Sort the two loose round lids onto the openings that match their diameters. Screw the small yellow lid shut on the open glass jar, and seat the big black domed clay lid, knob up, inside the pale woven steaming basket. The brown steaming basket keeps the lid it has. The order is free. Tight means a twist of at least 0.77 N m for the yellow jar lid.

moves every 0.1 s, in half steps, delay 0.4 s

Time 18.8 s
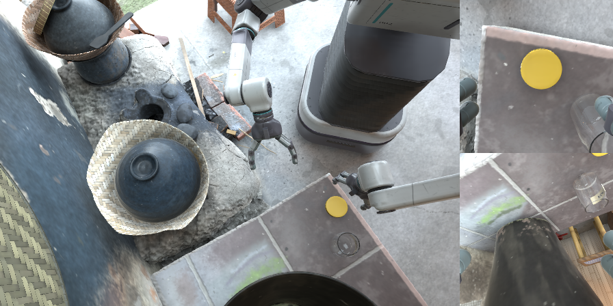C570 R523746325522566428597484515116t500433645i512566647m488566646e507717461 L585779305501600501565500424104t500561645i512440647m488440647e666674310

R579562503481480506500 L502530499
R571554502481482506500 L500512500
R558546503484486503500
R542532503490490504500
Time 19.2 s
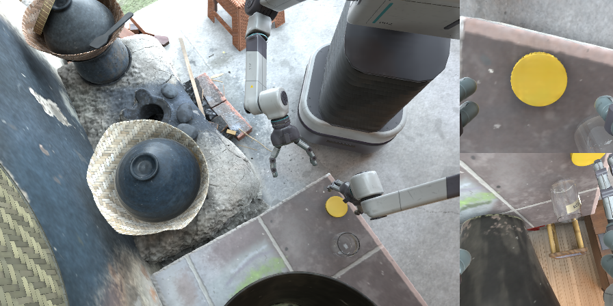C570 R538759325530557423595491530116t500433645i512566647m488566646e513719464 L585795304500600501566500424104t500561645i512440647m488440647e663683314

R527520503494494502500
R513506502496496501500
hold
R500496500
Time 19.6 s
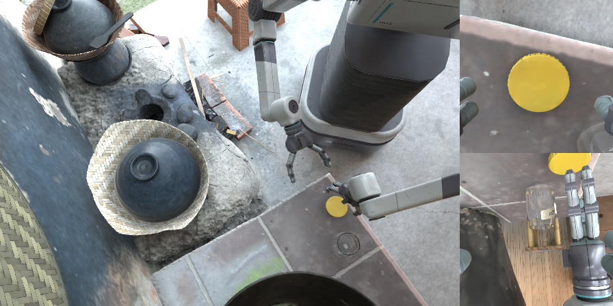C570 R553771325537549421591498542116t500433645i512566647m488566646e515721462 L585798304500600500565500424104t500561645i512440647m488440647e662686315

hold
hold
hold
R500498500 L501494502
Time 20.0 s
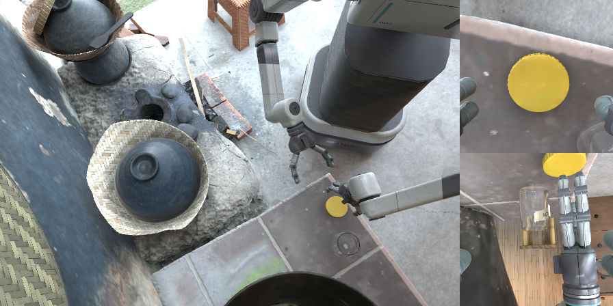C570 R555773325539547421590500544116t500433645i512566647m488566646e516722462 L585798304500600500565500424104t500561645i512440647m488440647e662686315

hold
hold
hold
L500514497
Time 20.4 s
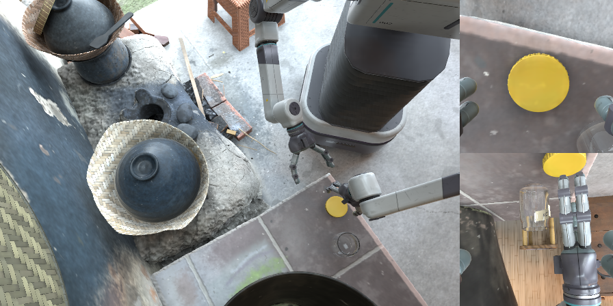C570 R555773325539547421590500544116t500433645i512566647m488566646e516722462 L585798304500600500565500424104t500561645i512440647m488440647e662686315

L498532494
L496546493
L495550491
L495546494
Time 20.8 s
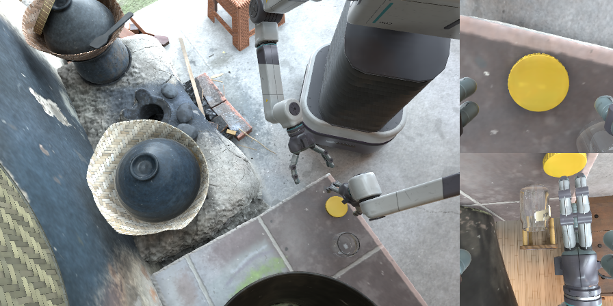C570 R555773325539547421590500544116t500433645i512566647m488566646e516722462 L585798304500600500565500424104t500561645i512440647m488440647e662685315

L497534497
L502526499
L501522502
L501512502
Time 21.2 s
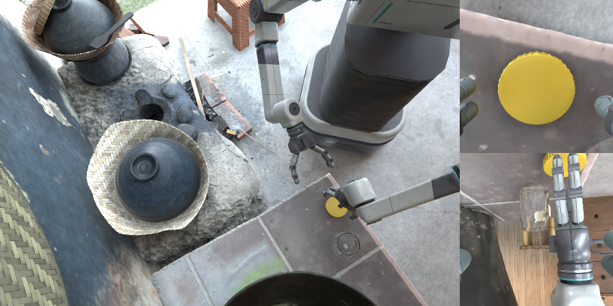C570 R555773325539547421590500544116t500433645i512566647m488566646e516722462 L584809302500600501565500424104t500561645i512440647m488440647e658692319

hold
hold
Lt500496500i500502500m500502500
Lt500490500i500508500m500508500
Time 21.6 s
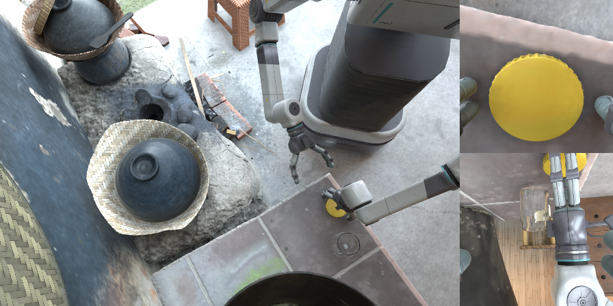C570 R555773325539547421590500544116t500433645i512566647m488566646e516722462 L584815301500600500565500424104t500561645i512440647m488440647e655697323

Lt500487500i500512500m500512500
Li500512500m500512500
Li500512500m500512500
Lt500497500i500505500m500505500
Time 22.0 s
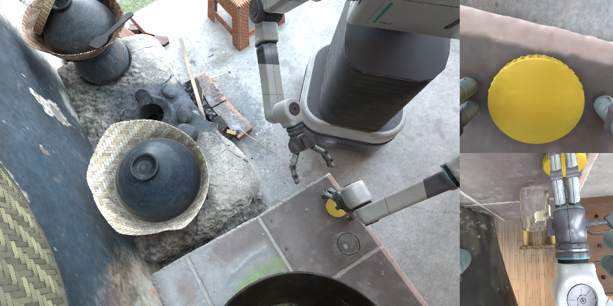C570 R555773325539547421590500544116t500433645i512566647m488566646e516722462 L584815301500600500565500424101t500559645i512441647m488441647e655698323

Lt500503501i500502500m500502500
Lt500491501i500509500m500509500
Lt500479499i500516499m500517499
Lt500474497i500518498m500519498
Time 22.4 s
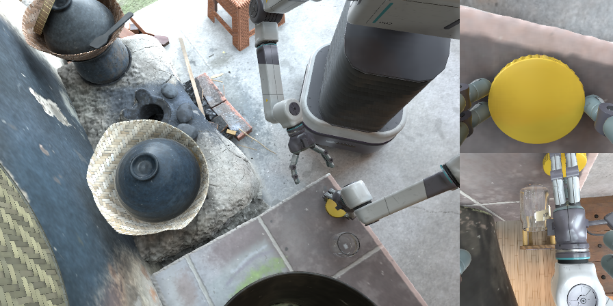C570 R555773325539547421590500544116t500433645i512566647m488566646e516722462 L584815301500600500565500424079t500550645i512454647m488453647e655698323

Lt500471496i500523497m500523497
Lt500471495m500524496
hold
hold
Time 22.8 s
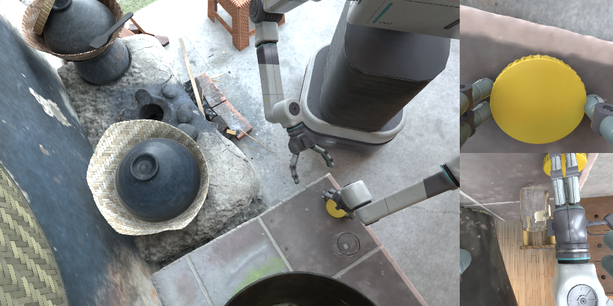C570 R555773325539547421590500544116t500433645i512566647m488566646e516722462 L584815301500600500565500424077t500549646i512456647m488455647e655698323

L500482500
L500462500
L500440500500498500500
L501426502500494500500e518452471
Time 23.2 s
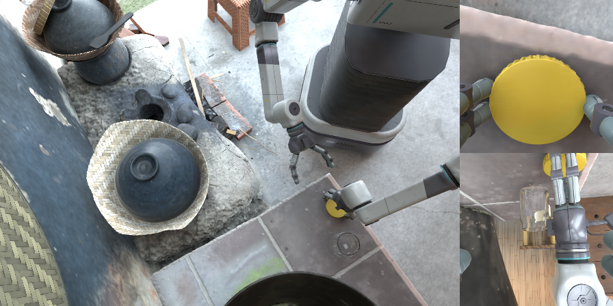C570 R555773325539547421590500544116t500433645i512566647m488566646e516722462 L584815301500600500565500424076t500549645i512456647m488455647e655698323

L501412502500484500500
L503400500500474500500
L502396496500468500500
R502498499t500502500m500499500 L501402489502464499500
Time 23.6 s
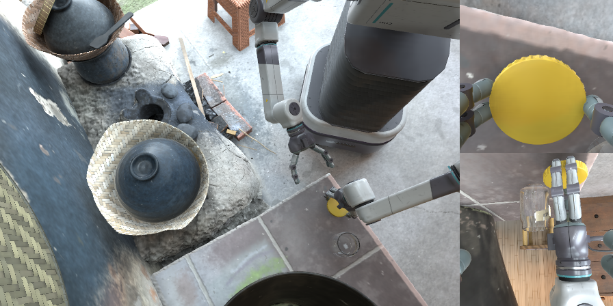C570 R555773325539547421590500544116t500433645i512566647m488566646e516722462 L583806301500600500566500425076t500549645i512456647m488455647e657693320

R508506488t500501500i500499500 L500416466502460499500
R515516471 L503436439500456500500
R526526451 L504458417501454502500
R534534436 L505480405500456500500
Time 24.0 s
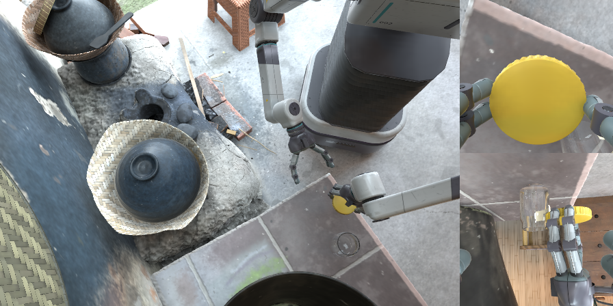C570 R555773325539547421590500544116t500433645i512566647m488566646e516722462 L584785301500600499580500440076t500549645i512456647m488455647e663679313

R539542423 L504488401500458500500
R542546418 L502490405500460500500
R544546417 L503492418500466500500
R544546417 L502492429498472501500
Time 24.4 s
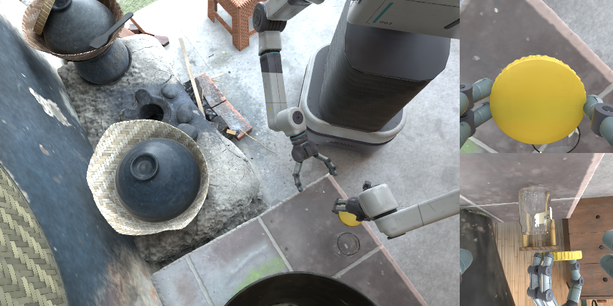C570 R559778317539547421590500544114t500434645i512565647m488565646e519726455 L584774286500600500595500469076t500549645i512456647m488455647e666673311

R539542423 L502494448498478501500
R533534434 L504494468497486500500
R526524451 L502494485497492500500
R516516470
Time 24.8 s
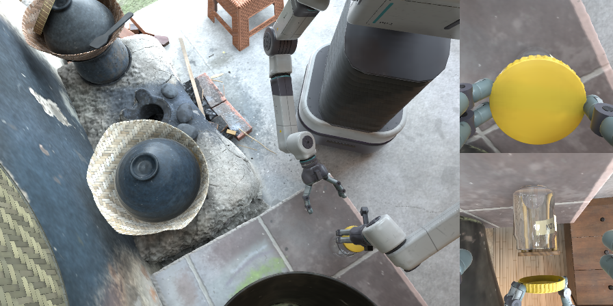C570 R568789298539547421590500544114t500434645i512565647m488565646e528735437 L584772266500600501600500497076t500549645i512456647m488455647e658677313

R509508486
hold
hold
hold
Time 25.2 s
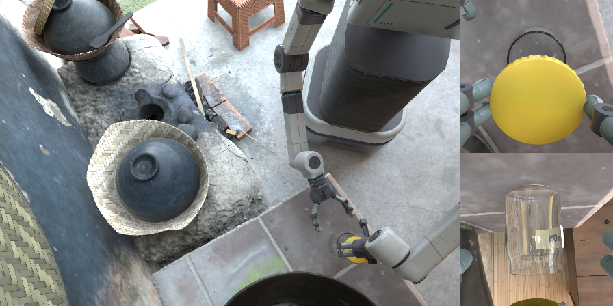C570 R574796285539547421590500544114t500434645i512565647m488565646e537738421 L584772260500600500600500507076t500549645i512456647m488455647e653678315

hold
R506504489m500499500
R515512474t500504501i500497501m500496501
R521518460t500501500i500499500m500499500
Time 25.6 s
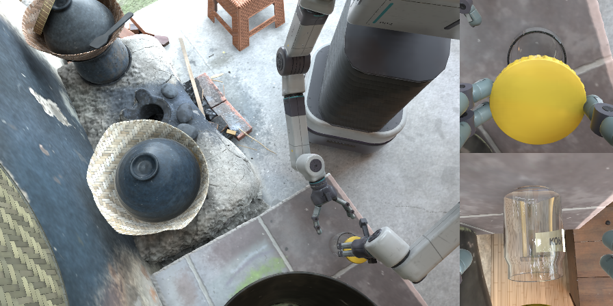C570 R575797284539547421590500544114t500434645i512565647m488565646e539739419 L584772260500600500600500507076t500549645i512456647m488455647e653678315

R525522452
R526524451
R524524455
R518518463
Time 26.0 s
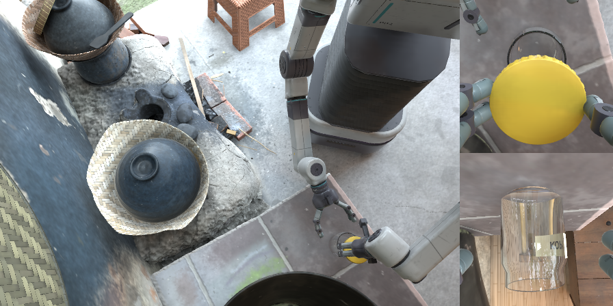C570 R578800279539547421590500544111t500436646i512564647m488563647e544739413 L584772260500600500600500507076t500549645i512456647m488455647e653678315

R515512474
R508506488
hold
hold
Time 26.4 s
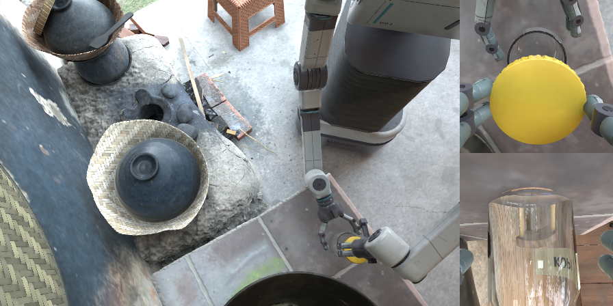C570 R582805270539547421590500544112t500435645i512564647m488564647e552737403 L584772260500600500600500507076t500549645i512456647m488455647e653678315

Rt500502500i500498500m500497500
Rt500508500i500492500m500491500
Rt500511500i500489500m500488500
Rt500510500i500489500m500488500
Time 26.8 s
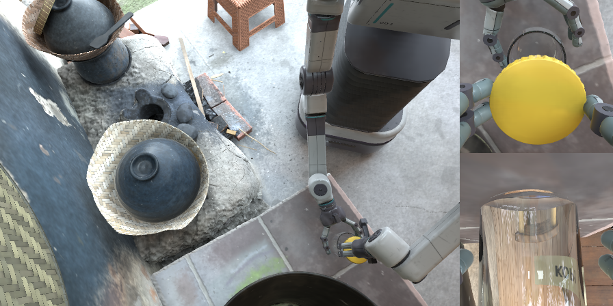C570 R584807267539547421590500544112t500435645i512564647m488564647e556736397 L584772260500600500600500507076t500549645i512456647m488455647e653678315

Rt500507500i500489500m500488500
Rt500505500i500489500m500488500
Rt500492500i500489500m500495500
Ri500495500m500499500
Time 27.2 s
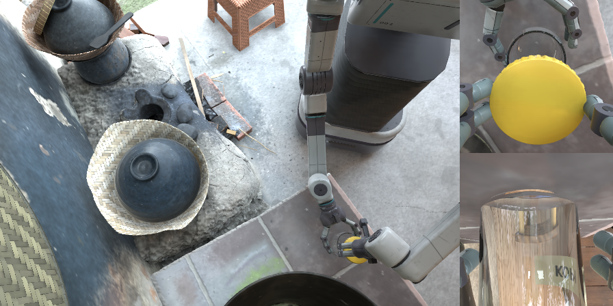C570 R584807267539547421590500544095t500443645i512555647m488554646e556736397 L584772260500600500600500507076t500549645i512456647m488455647e653678315

Ri500496500m500501500
Rt500515501i500494500m500492500
Rt500529499i500485498m500483498
Rt500535497i500479497m500477497
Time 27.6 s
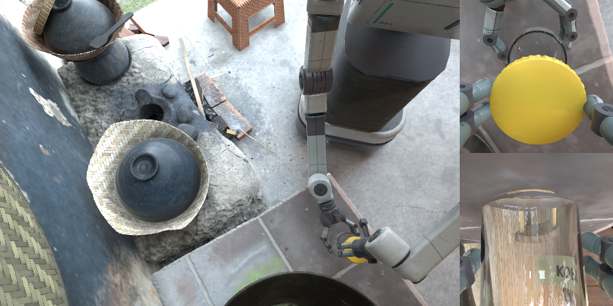C570 R584807267539547421590500544084t500443646i512543647m488545646e556736397 L584772260500600500600500507076t500549645i512456647m488455647e653678315

Ri500479496
Rt500531496i500476496m500476496
hold
hold
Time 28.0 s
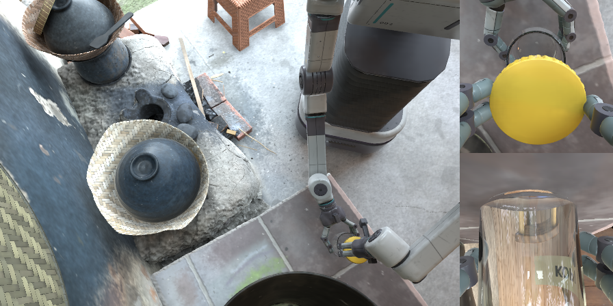C570 R584807267539547421590500544078t500447646i512541647m488543646e556736397 L584772260500600500600500507076t500549645i512456647m488455647e653678315

hold
hold
R498494501
hold
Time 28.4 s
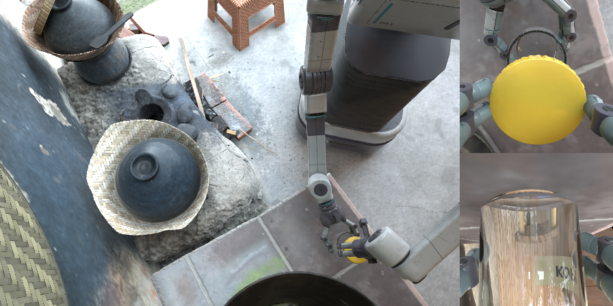C570 R584807267539547421590500544077t500448646i512541647m488543646e556736397 L584772260500600500600500507076t500549645i512456647m488455647e653678315

R500492503
hold
hold
L501510513
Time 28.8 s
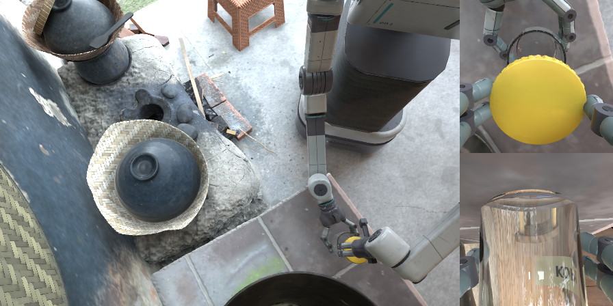C570 R583807267539547421590500544077t500448646i512541647m488543646e556736397 L584772260500600500600500507076t500549645i512456647m488455647e653678315

L500524521
L498540528
L497544530
L498544523
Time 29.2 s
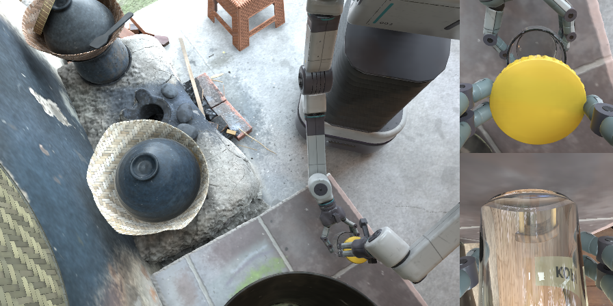C570 R584807267539547421590500544077t500448646i512541647m488543646e556736397 L584772260500600500600500507076t500549645i512456647m488455647e653678315

L501536510
L501526504
L501516504
L501512504
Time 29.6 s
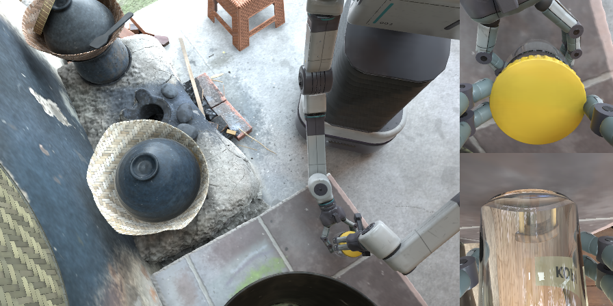C570 R584807267539547421590500544077t500448646i512541647m488543646e556736397 L583782265500600500600500507076t500549645i512456647m488455647e652682316

L501510504
L504506502
L505504503
hold
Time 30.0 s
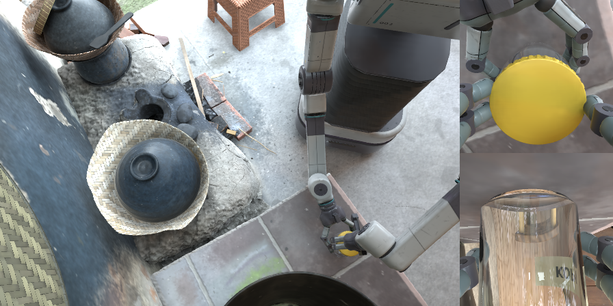C570 R584807267539547421590500544077t500448646i512541647m488543646e556736397 L583788265500600500600500507076t500549645i512456647m488455647e649687319

hold
L505504503500524500500
L507504505500550500500
L507502505499578498500
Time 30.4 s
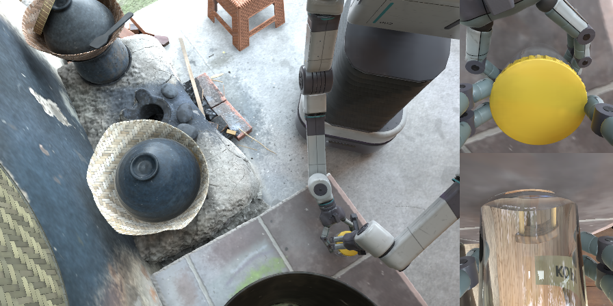C570 R583807267539547421590500544077t500448646i512541647m488542646e556735397 L583789265500600500600500507075t500549645i512457647m488456646e648688320

L507502505499600498500
L507502505500610500500
L507502505500608500500
L507502505500610500500
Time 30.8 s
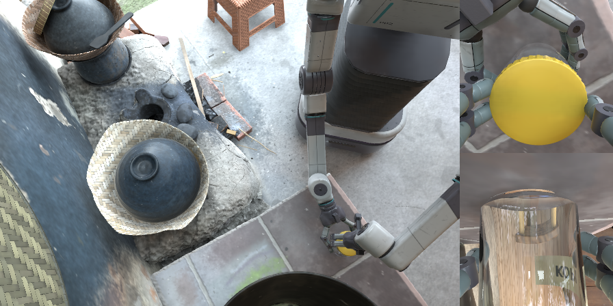C570 R583807267539547421590500544077t500448646i512541647m488542646e556735397 L583789266500600500598500483075t500549645i512457647m488456646e648688320

L508502503500612500500
L508502503499610498500
L508502503499612498500
L507502502500610500500
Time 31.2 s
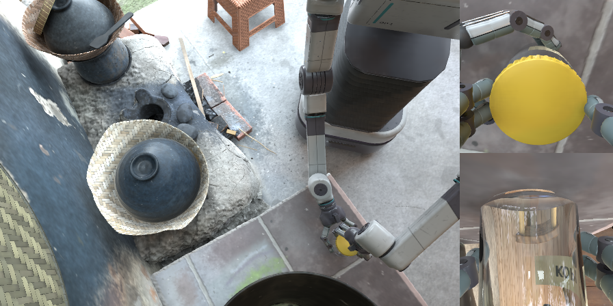C570 R584807267539547421590500544077t500448646i512541647m488542646e556736397 L583789266500600500556500417075t500549645i512457647m488456646e649688320

L507502502500612500500
L505502503500610500500
L507502502500612500500
L505500503500608500500
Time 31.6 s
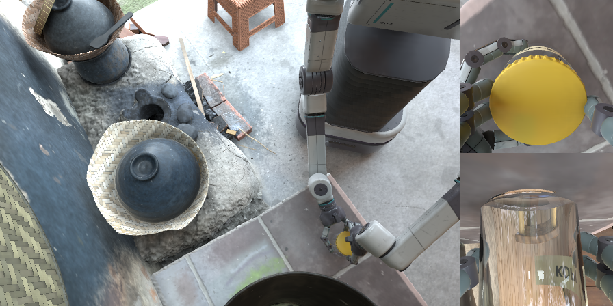C570 R584807267539547421590500544077t500448646i512541647m488543646e556736397 L584789265500600500477500403075t500549645i512457647m488456646e649688320

L504500502500610500500
R498494501 L504500502500610500500
L503500503498610501500
L504500502497610500500
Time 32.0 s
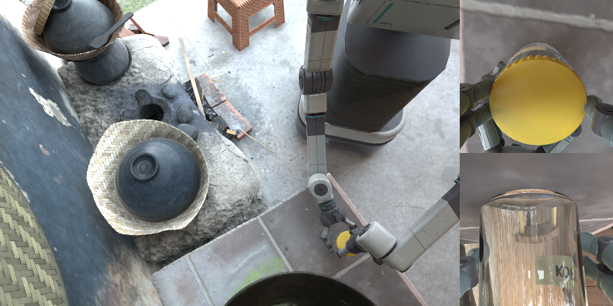C570 R584807267539547421590500544077t500448646i512541647m488543646e556736397 L584789265500600500413500451075t500549645i512457647m488456646e649688320

L503500503499610498500
L503500503500612500500
L503500503500610500500
L504500505500600500500
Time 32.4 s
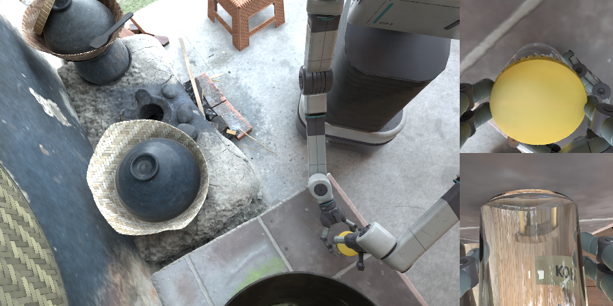C570 R584807267539547421590500544077t500448646i512541647m488543646e556736397 L584789264499600500404499529075t500549645i512457647m488456646e649689320

L504500505499590498500
R500494503500500500500 L504498505499572498500
L504498505499556498500
Rt500528497i500474494m500474495 L505500503500534500500
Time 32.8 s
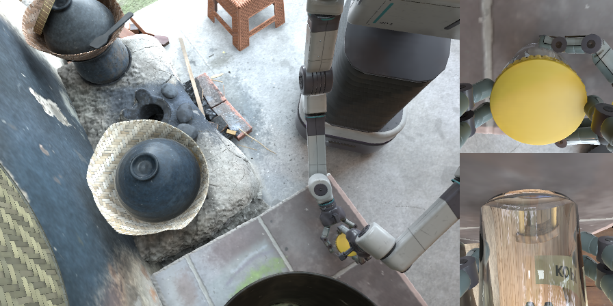C570 R583807267539547421590500544077t500448646i512541647m488543646e556735397 L583789264499600500455500589075t500549645i512457647m488456646e648689321

hold
L507500502499510498500
L507500502
hold
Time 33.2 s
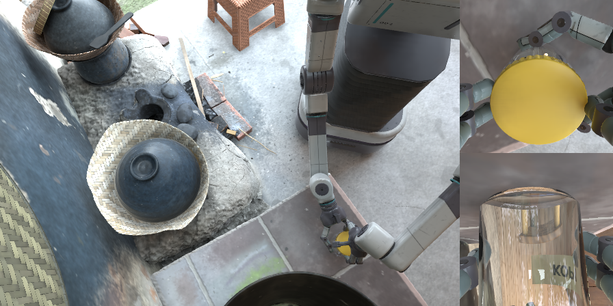C570 R583807267536547420591500541076t500450645i512542647m488543647e557736398 L583789265499600501497499600075t500549645i512457647m488456646e647689321

Rt500522499i500480497m500481497 Lt500478499i500517498m500517499
Rt500507500i500493499m500493499 Lt500493500i500506500m500506500
Rt500499500i500501500m500501500 Lt500501500i500499500m500499500
Rt500499500i500501500m500502500 Lt500501500
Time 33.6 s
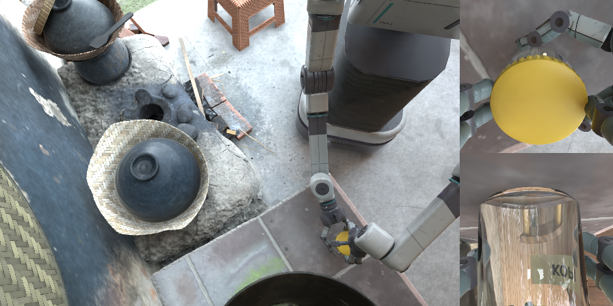C570 R583807267536547419591500540076t500449645i512542647m488543647e557736398 L583789265500600501498499600075t500549645i512457647m488456646e646689322

Rt500499500i500502500m500502500 Lt500501500i500497500m500498500
Rt500498500i500502500m500502500 Lt500501500i500497500m500497500
Rt500495500i500507500m500507500 Lt500504500i500493500m500493500
Rt500491501i500513500m500512500 Lt500510500i500489500m500489500
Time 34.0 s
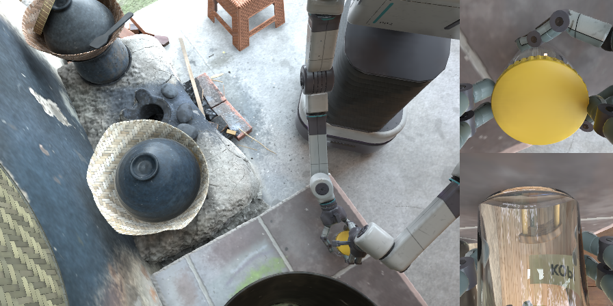C570 R583807267537547420591500542079t500447645i512544647m488544647e557736398 L583789265500600501500499600079t500552645i512456647m488456646e646689322

Rt500494501 Lt500510500i500490500
Rt500498500 Lt500504500
Ri500503499m500503499 Lt500498500
Rt500502500
